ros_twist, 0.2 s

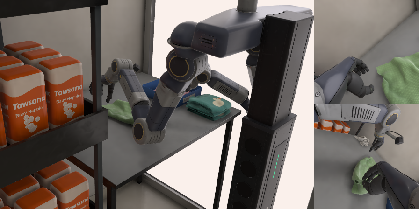R 340 19 893, 16 7 -99, 89 41 17, 0, tips 17 44 121, 22 57 126, 4 56 125, -13 51 122, -27 54 109. L 588 136 895, 17 -1 -99, -98 5 -17, 43, tips 15 -18 124, 21 -76 125, 4 -76 126, -13 -76 122, -28 -78 110. Base. Camera -556 1014 1560, 61 -66 -44, -71 -70 6

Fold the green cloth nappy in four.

right_twist: {linear: {x: 0.000, y: 0.000, z: 0.000}, angular: {x: 0.00, y: 0.00, z: 0.00}}
right_gripper: {position: 0.000}
right_thumb: {thumb_x: 0.000, thumb_y: 0.000, thumb_z: 0.000}
right_index: {index_x: 0.000, index_y: 0.000, index_z: 0.000}
right_middle: {middle_x: 0.000, middle_y: 0.000, middle_z: 0.000}
right_ring: {ring_x: 0.000, ring_y: 0.000, ring_z: 0.000}
right_little: {little_x: 0.000, little_y: 0.000, little_z: 0.000}
left_twist: {linear: {x: 0.104, y: -0.075, z: -0.070}, angular: {x: 0.01, y: 0.21, z: 0.19}}
left_gripper: {position: 0.043}
left_thumb: {thumb_x: 0.000, thumb_y: 0.000, thumb_z: 0.000}
left_index: {index_x: 0.000, index_y: 0.000, index_z: 0.000}
left_middle: {middle_x: 0.000, middle_y: 0.000, middle_z: 0.000}
left_ring: {ring_x: 0.000, ring_y: 0.000, ring_z: 0.000}
left_little: {little_x: 0.000, little_y: 0.000, little_z: 0.000}
cmd_vel: {linear: {x: 0.000, y: 0.000}, angular: {z: 0.00}}
